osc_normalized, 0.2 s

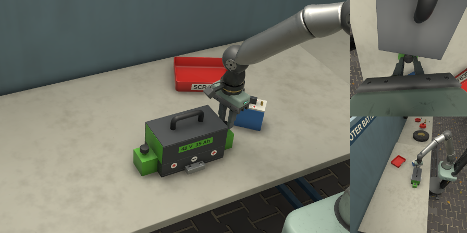R 474 174 924, 0 0 -100, 96 28 0, 24. Camera -519 916 1918, 68 -39 -63, -45 -89 6

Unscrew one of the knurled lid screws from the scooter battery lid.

[0.011, 0.006, 0.001, -0.003, -0.002, 0.682, 0.65]
